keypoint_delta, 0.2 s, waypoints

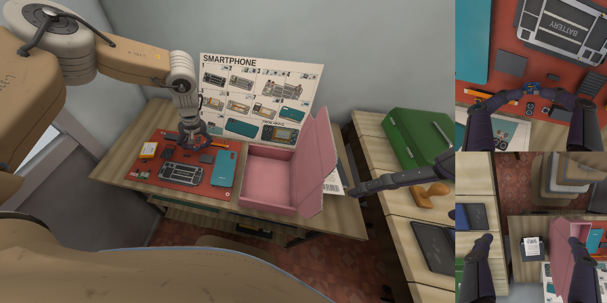R 289 262 90, 0 100 0, -97 0 25, 126, tips 0 -74 146, 0 74 147. L -120 504 387, -2 100 0, -99 -2 -14, 23, tips 0 21 130, 0 -20 130. Base. Camera 539, 0 80 59, 100 0 0

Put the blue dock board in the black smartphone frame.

R500500500500500501500501501 L503499453520500522483499479t500495498i500508497 B500500500
